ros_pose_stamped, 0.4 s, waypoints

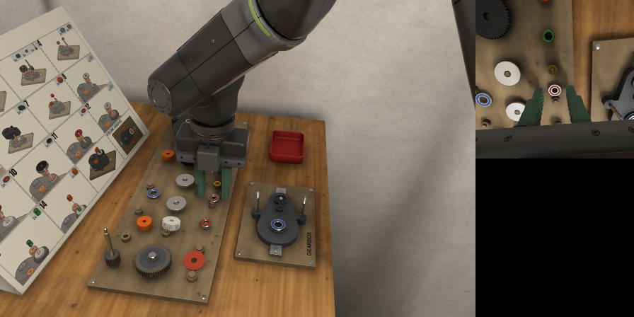R 578 95 25, 0 0 -100, -67 -74 0, 31. Camera 128 360 498, 65 -45 -61, -56 -83 2
pose: {position: {x: 0.5777, y: 0.0947, z: 0.0246}, orientation: {x: 0.933, y: -0.360, z: -0.002, w: 0.000}}
gripper: {position: 0.0310}

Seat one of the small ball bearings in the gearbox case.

pose: {position: {x: 0.5774, y: 0.0947, z: 0.0150}, orientation: {x: 0.933, y: -0.360, z: -0.002, w: 0.000}}
